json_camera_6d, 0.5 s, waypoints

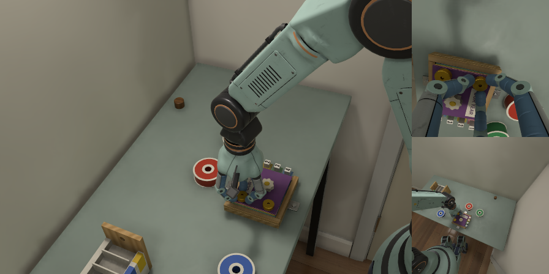R 77 121 961, 8 71 70, -74 -43 52, 22, tips 0 -19 147, 16 9 148, -17 10 148. Base. Camera 816, -8 -71 -70
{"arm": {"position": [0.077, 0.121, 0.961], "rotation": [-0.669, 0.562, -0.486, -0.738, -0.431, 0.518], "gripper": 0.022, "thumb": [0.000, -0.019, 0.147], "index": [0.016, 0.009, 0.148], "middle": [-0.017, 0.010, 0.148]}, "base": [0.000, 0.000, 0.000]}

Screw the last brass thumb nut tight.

{"arm": {"position": [0.077, 0.123, 0.963], "rotation": [-0.920, 0.324, -0.218, -0.382, -0.629, 0.677], "gripper": 0.004, "thumb": [0.000, -0.002, 0.137], "index": [-0.006, -0.003, 0.133], "middle": [0.007, -0.004, 0.132]}, "base": [0.000, 0.000, 0.000]}
